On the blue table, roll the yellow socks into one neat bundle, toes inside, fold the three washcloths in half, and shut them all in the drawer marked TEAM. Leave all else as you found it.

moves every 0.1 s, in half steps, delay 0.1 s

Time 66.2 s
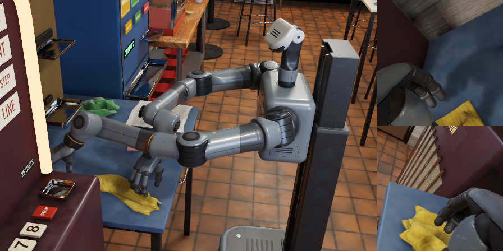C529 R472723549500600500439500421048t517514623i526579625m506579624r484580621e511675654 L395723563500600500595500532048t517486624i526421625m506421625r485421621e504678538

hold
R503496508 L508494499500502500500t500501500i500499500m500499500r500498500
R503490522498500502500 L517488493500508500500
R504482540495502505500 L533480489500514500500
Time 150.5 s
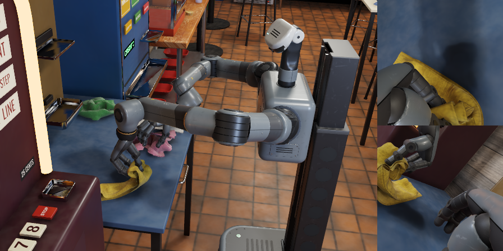C529 R469717609464591478422458453048t517514623i526579625m506579624r484580621e526682719 L461715564555583490581444484004t516470625i524450625m506448625r487452621e529644512

L523508502494500475500e477498522
L523510502494500475500e477496524
L521512503496498474500
L516512501496498474500
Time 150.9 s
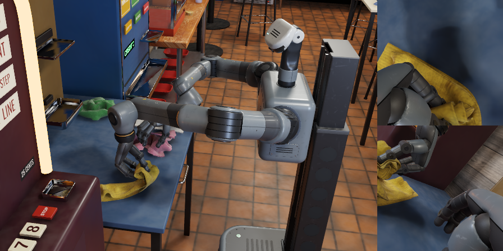C529 R469717609464591478422458453048t517514623i526579625m506579624r484580621e526682719 L466716564570570487569429486004t516470625i524450625m506448625r487452621e524644516

L514514500496500474500
L510514500496500472500
L507514503496498472500
L502516502496498474500
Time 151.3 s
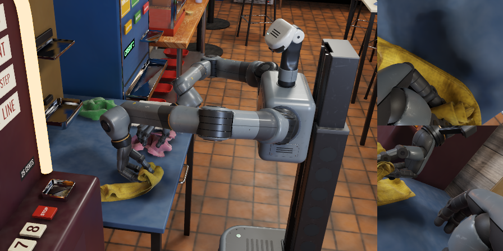C529 R469717609464591478422458453048t517514623i526579625m506579624r484580621e526682719 L470718564583554486553416490004t516470625i524450625m506449625r487452621e518646521

L502518500494500475500
L502518500494500477500
L500518502497498480500
L500514500497498484500
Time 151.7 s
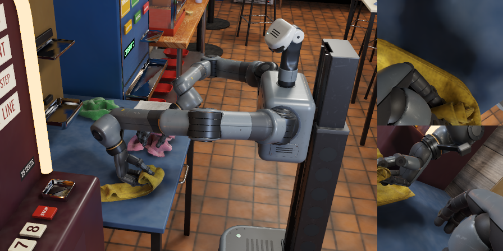C529 R469717609464591478422458453048t517514623i526579625m506579624r484580621e526682719 L470722564591538485537407493004t516470625i524450625m506449625r487452621e512651528

L502510500498500488500
hold
L500502500500500498500
L500500500
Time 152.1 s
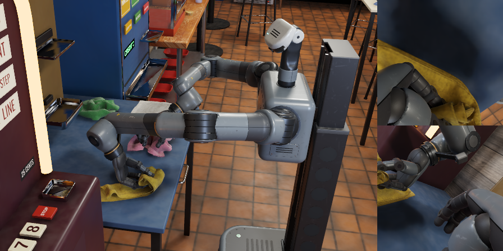C529 R469717609464591478422458453048t517514623i526579625m506579624r484580621e526682719 L470723564594531485531405494004t516470625i524450625m506449625r487452621e509655531

hold
hold
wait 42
L500500500500498500500
L500502498500494500500
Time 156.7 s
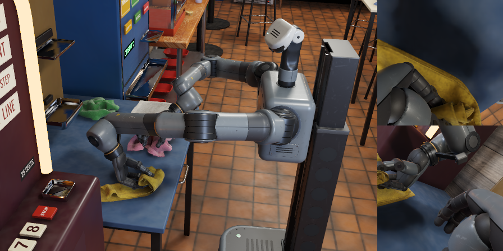C529 R469717609464591478422458453048t517514623i526579625m506579624r484580621e526682719 L470723564594531485531405495004t516470625i524450625m506449625r487452621e509655532

L497504496500488502500
L497504496500486502500
L497504496500484502500e505496493
L497506496500484502500
